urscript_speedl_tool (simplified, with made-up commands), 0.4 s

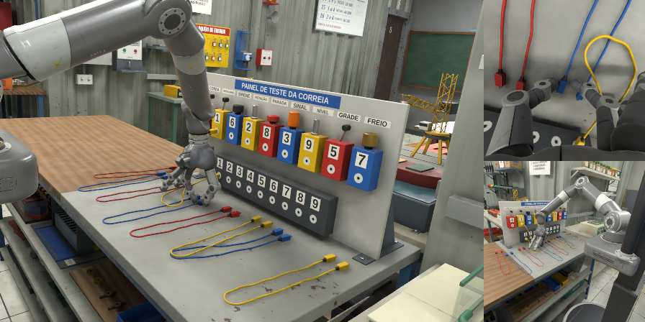R -93 442 1136, 7 100 1, -83 5 55, 22, tips 0 -24 176, 30 125 157, 0 22 178, -30 123 159. Base. Camera 467, 2 27 96, 100 -9 0

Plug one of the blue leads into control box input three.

speedl(in_tool([-0.001, 0.000, 0.016, 0.00, 0.00, 0.00]), a=5)
rq_move(230)
set_thumb([0.000, 0.008, 0.000])
set_index([0.000, 0.000, 0.000])
set_middle([0.000, -0.011, -0.003])
set_ring([0.000, 0.000, 0.000])
set_base([0.000, 0.000, 0.000])
